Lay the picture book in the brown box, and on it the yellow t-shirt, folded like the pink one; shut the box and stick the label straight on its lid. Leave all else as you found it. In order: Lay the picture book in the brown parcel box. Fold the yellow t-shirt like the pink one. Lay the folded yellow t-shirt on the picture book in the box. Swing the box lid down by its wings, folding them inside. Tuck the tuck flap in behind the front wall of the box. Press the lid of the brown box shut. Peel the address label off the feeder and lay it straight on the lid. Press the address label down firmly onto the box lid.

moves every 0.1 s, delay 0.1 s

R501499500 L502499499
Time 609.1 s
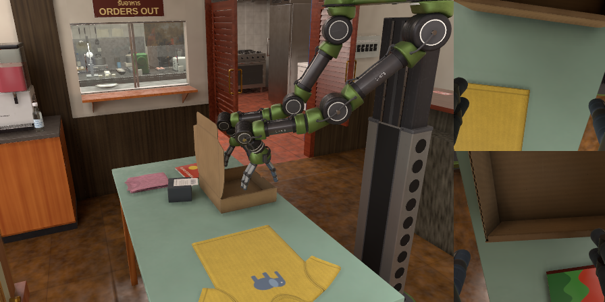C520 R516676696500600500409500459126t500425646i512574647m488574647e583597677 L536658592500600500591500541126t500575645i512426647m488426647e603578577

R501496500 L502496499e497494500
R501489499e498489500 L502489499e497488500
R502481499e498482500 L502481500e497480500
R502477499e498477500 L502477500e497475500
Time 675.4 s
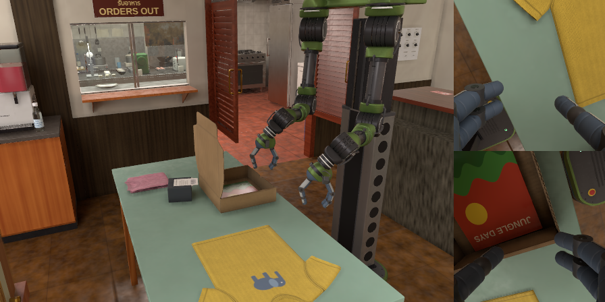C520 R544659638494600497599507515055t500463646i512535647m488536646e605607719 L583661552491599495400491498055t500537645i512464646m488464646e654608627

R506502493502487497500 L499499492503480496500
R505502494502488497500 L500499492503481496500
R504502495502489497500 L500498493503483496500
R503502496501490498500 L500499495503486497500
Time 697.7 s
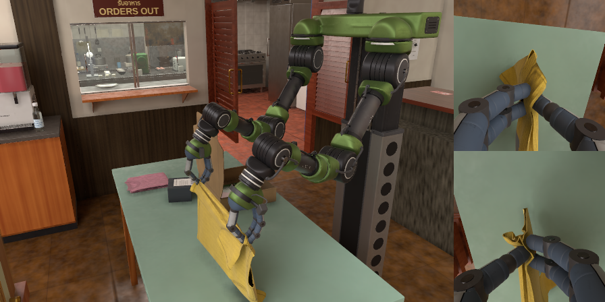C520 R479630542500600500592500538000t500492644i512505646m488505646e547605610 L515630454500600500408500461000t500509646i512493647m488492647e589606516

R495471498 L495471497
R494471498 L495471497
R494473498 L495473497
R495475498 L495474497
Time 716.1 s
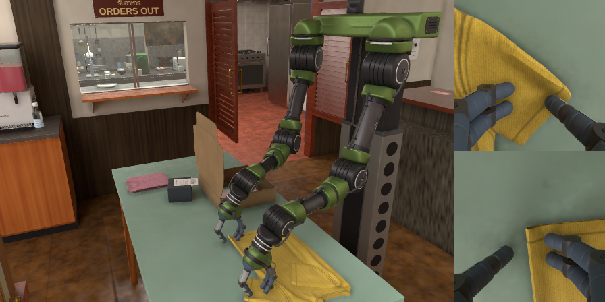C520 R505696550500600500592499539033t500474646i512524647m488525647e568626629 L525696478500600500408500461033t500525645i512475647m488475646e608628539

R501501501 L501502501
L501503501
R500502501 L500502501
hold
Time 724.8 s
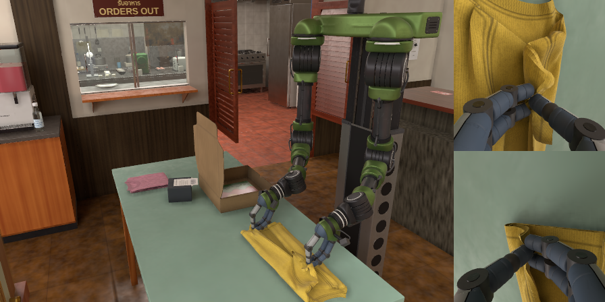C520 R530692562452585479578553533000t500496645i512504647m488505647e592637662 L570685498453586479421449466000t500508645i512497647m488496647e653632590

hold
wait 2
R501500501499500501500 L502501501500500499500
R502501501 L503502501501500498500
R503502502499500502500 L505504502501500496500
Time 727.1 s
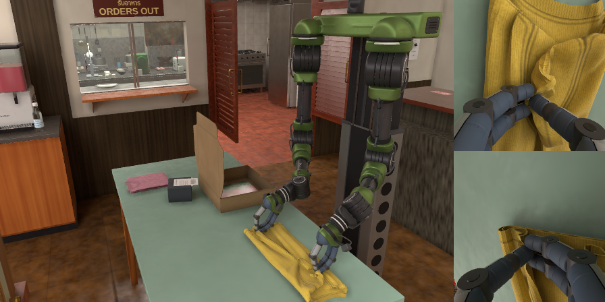C520 R532695564446581476574559531000t500496645i512504647m488505647e592637664 L577693500472595487412469463000t500508645i512497647m488496647e652633587

R503497502t500485500i500514500m500515500 L504498502501500499500t500512499i500484499m500484499
R504497502500500499500t500478501i500521500m500516500 L505498502t500520501i500480500m500479501
R504497502501500498500t500475502i500523501m500521501 L505498502t500522502i500477501m500477501
R504497502t500487501i500513501m500512501 L505498502500500499500t500512501i500487501m500488501
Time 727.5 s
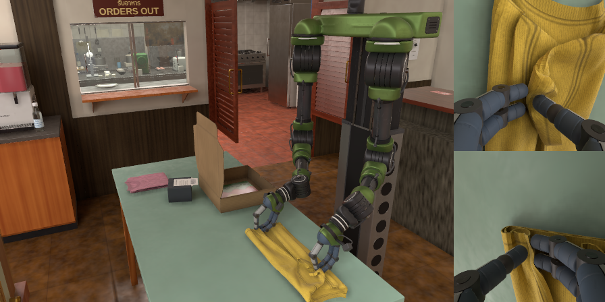C520 R534694564447582476575558532028t500477645i512522646m488520646e592637665 L579692501473596488412470462029t500524645i512479646m488478647e652633588

R504497502 L504498502500500499500t500504500
R504498502500500499500 L504498502501500498500i500499500
R504497502500500499500t500501500 L505498502t500499500
R503497502501500498500 L505498502m500501500
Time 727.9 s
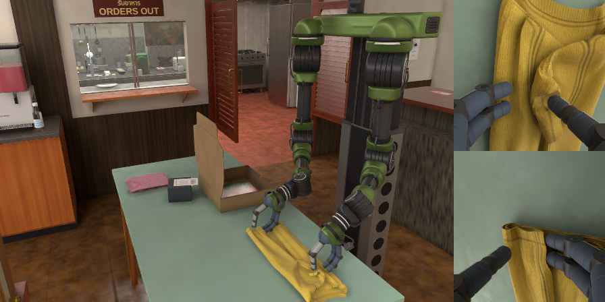C520 R535693565448582477576557532038t500472646i512526647m488526647e592637666 L580692501474596488412472462038t500528645i512473647m488473647e652633588

R503497502 L505498502501500499500
R503498502 L504498502
R503498502 L503499501500500499500
hold
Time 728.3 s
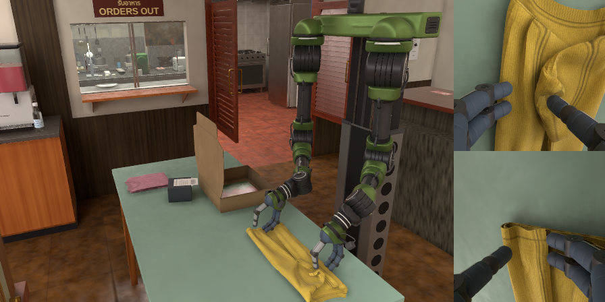C520 R536693565450583477577555533037t500473646i512527647m488527647e593637666 L581691502475596489411473462037t500528645i512473647m488474647e652633589

R501499501
hold
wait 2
R501497501501500498500 L501497501501500499500
R501494501502500496500 L501494500501501497500
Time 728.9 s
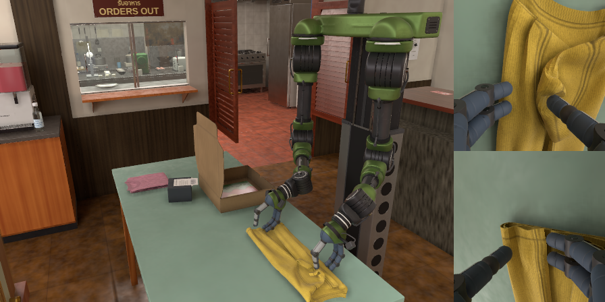C520 R536692565450584478577555533037t500473646i512527647m488527647e593637666 L581691502476597489411474462037t500528645i512473647m488474647e652633589

R501490501503500493500 L500488499501502496500
R501485502504500491500 L500484498501503495500
R501479503504500489500 L501478496502503494500
R501475503505500488500 L502475494502504493500
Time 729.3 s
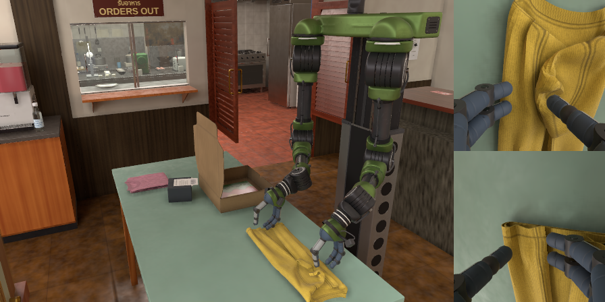C520 R536688566459589481582545535037t500473646i512527647m488527647e593637666 L581687501481598491409479464037t500528645i512473647m488474647e651633587

R501472504505501488500 L502472493503504493500
R501472504505501488500 L501472492502504494500
R500472505505503488500 L500473489502503494500
R500473505505503487500 L499473485502503495500
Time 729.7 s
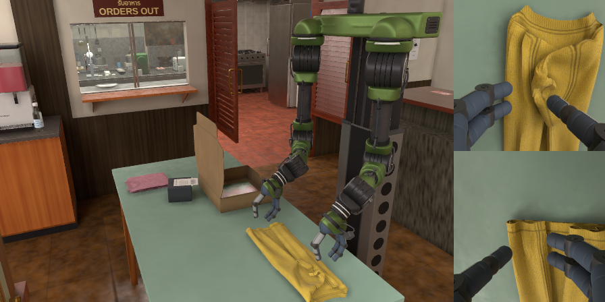C520 R537679567472595487588531536037t500473646i512527647m488527647e592637663 L582678498489599495406487468037t500528645i512473647m488474647e648635581

R500471507505504487500 L497473481502503495500
R499470507504504488500 L496471477502504495500
R499469509504505488500 L494471474502504495500
R499469509504504489500 L494470473502503495500
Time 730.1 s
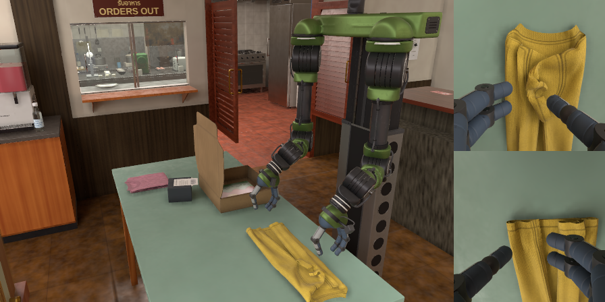C520 R537670569484598493593518533037t500473646i512527647m488527647e590637658 L581669492494600497404493471037t500528645i512473647m488474647e641637569

R498470509504504490500 L494472474502502496500
R498473508504503491500 L495474477501502496500
R499477507503503493500 L496479481501502497500
R500482506503502494500 L497483485501502498500
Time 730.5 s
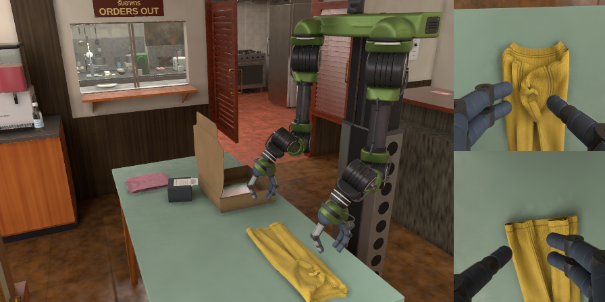C520 R536661572496600498595505530037t500473646i512527647m488527647e587636652 L579660483499600499403498474037t500528645i512473647m488474647e635637557

R500489505 L498489491
hold
hold
hold
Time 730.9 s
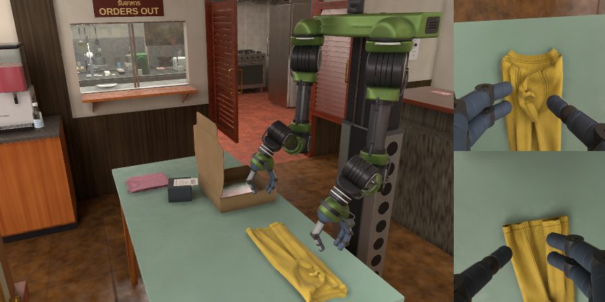C520 R536657573500600500596500528037t500473646i512527647m488527647e586636650 L578657479500600500403500475037t500528645i512473647m488474647e633636553

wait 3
L501500501
R501500501e501494502 Le501494502
Re502489504 Le502489504
Re502485505 L500500502e503485506
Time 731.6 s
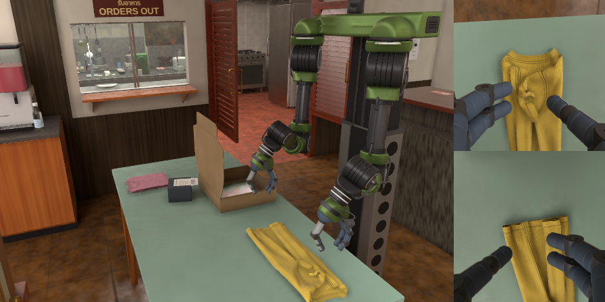C520 R536657573500600500596500528037t500473646i512527647m488527647e586634651 L578657479500600500403500475037t500528645i512473647m488474647e633635554

Re503483506 Le503483506
R500501501e503481506 Le503480506
Re503478507 Le503478506
R500500501e503476507 Le503476507
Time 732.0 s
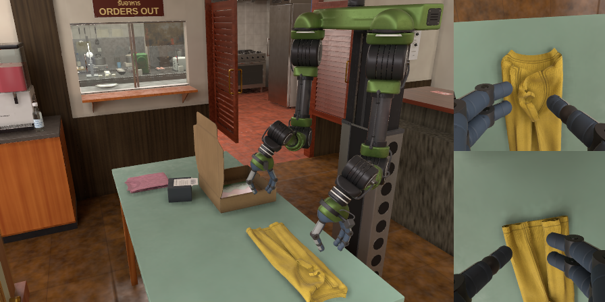C520 R536657573500600500596500528037t500473646i512527647m488527647e587628653 L578657479500600500403500475037t500528645i512473647m488474647e634628556

Re503475507 L501500501e503475506
Re503475506 Le503474506
Re503475506 L501499501e503474505
Re502474505 Le502474505
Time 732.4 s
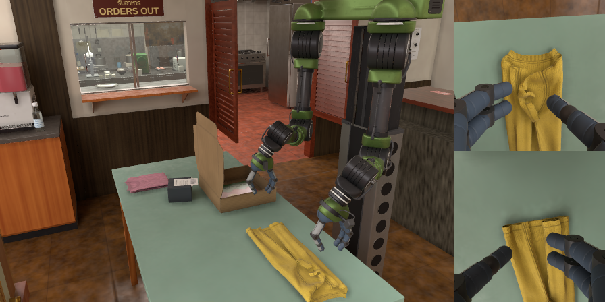C520 R536657573500600500596500528037t500473646i512527647m488527647e588619655 L578657479500600500403500475037t500528645i512473647m488474647e635619558

Re502474504 Le502474504
Re502476503 Le502476503
Re501479503 Le501479503
R501499501e501483502 Le501483502
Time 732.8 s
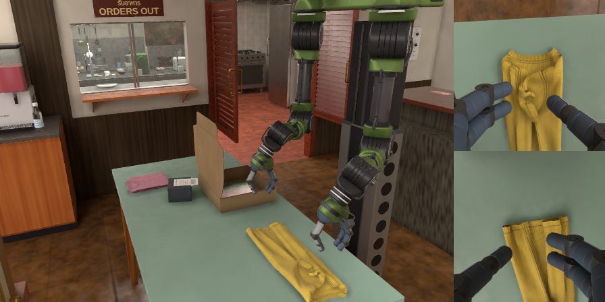C520 R536657573500600500596500528037t500473646i512527647m488527647e588611656 L578657479500600501403500475037t500528645i512473647m488474647e636611559

R501498501e501486501 L501498501e501486501
Re500490501 Le500490501
hold
hold
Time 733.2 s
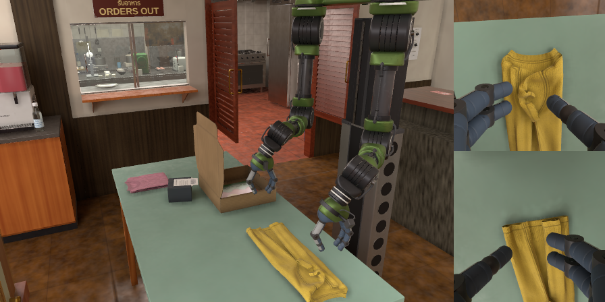C520 R536657573500600500596500528037t500473646i512527647m488527647e589607657 L578657479500600500403500475037t500528645i512473647m488474647e636607560

hold
R498499508500503500500 L497498508499503500500
R495499515500506500500 L494499516499506500500
R491499526500509500500 L491500526499510501500
R488498534499512500500 L488501534499513501500
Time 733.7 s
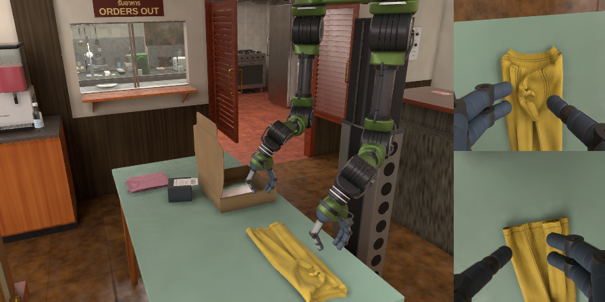C520 R535657576500600500597500524037t500473646i512527647m488527647e589607659 L577657482500600500402500479037t500528645i512473647m488474647e637607562

R486499543500514500500 L486502541499515502500
R483499549500515500500 L483502544499517502500
R482499552500514500500 L483504545499517502500
R481499552500514500500 L483505544499516502500
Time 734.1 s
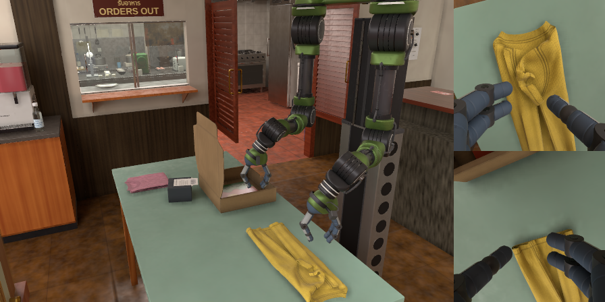C520 R530657590500600499600500508037t500473646i512527647m488527647e593607666 L572658495498600498400498497037t500528645i512473647m488474647e641607568

R482499552500514500500 L484505542499515502500
R482500552501514500500 L485506541499515501500
R482500552501515501500 L485505540500516501500
R482499550500516501500 L485506539500517500500
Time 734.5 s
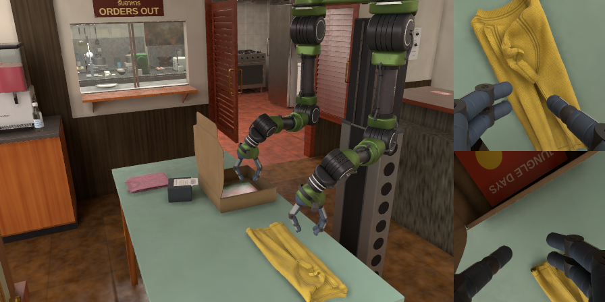C520 R522657610500600499599499490037t500473646i512527647m488527647e598607671 L565661511496600497402497518037t500528645i512473647m488474647e645607571

R482500551500518502500 L485506539500517500500
R482499551499518502500 L486507539500517500500
R482500552500518501500 L486508539500516500500
R482499552500517501500 L486508538500516500500
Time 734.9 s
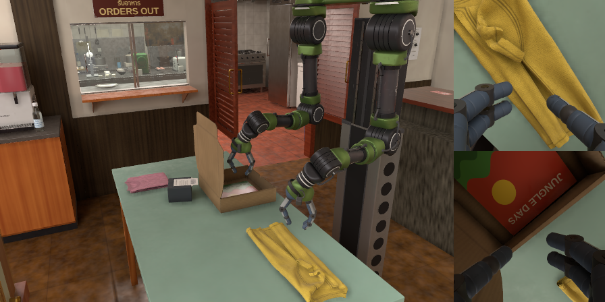C520 R516657625499600498596500471037t500473646i512527647m488527647e603606672 L560663523496600498407497535037t500528645i512473647m488474647e647607571

R481499552500517501500 L486509537500515499500
R481499552500516501500 L487509535500515499500
R482500552500516501500 L487509534500515500500
R482500552500516502500 L488509533500515500500
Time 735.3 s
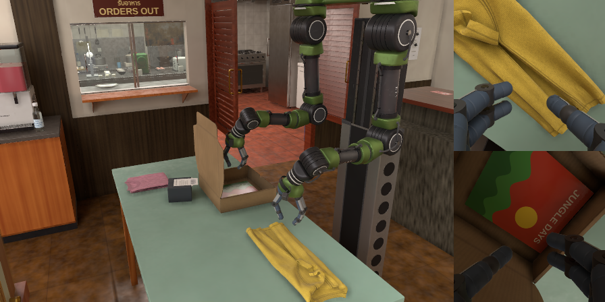C520 R508657645498600498587501451037t500473646i512527647m488527647e605606670 L554666537497600498416499554037t500528645i512473647m488474647e647607569

R482500552500516502500 L488510531500514500500
R482499552500516502500 L489510530500514500500
R483499552500516501500 L490511527500515500500
R484499552499516501500 L491510525500515500500
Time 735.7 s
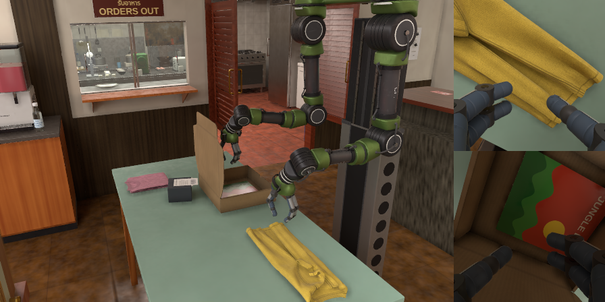C520 R502657660496600497578501437037t500473646i512527647m488527647e602607666 L551670546497600498425499566037t500528645i512473647m488474647e645607567

R484499553499515502500 L491511523501512499500
R484499553498515503500 L492511521501509499500
R486499553497514503500 L493512520501508499500
R486498553497514503500 L493512519500507499500
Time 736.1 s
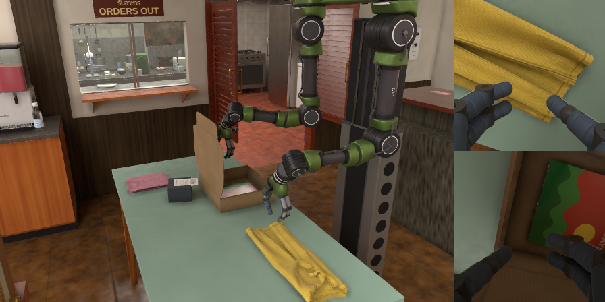C520 R496657678493600496565501424037t500473646i512527647m488527647e597607664 L547674554498600498435500576037t500528645i512473647m488474647e642607565

R488498554497514503500 L493513518500507500500
R488498554497514503500 L493513517500507500500
R489498554497514503500 L494514516501507500500
R490497554497514503500 L494514516501507499500
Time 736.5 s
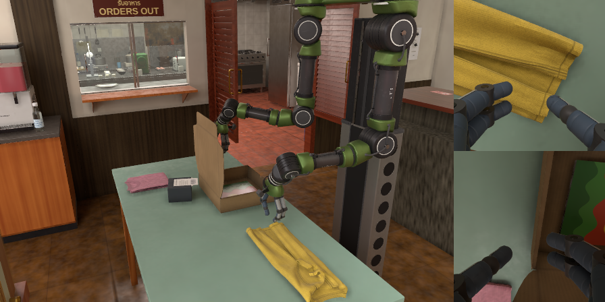C520 R491657699489599492549499413037t500473646i512527647m488527647e589607666 L544679561498600499443500582037t500528645i512473647m488474647e638607564

R491497554497514503500 L495515515501507499500
R492496554497514503500 L496515514500507499500
R492497554498514503500 L496515512500506500500
R493496554498514503500 L496515511500506500500
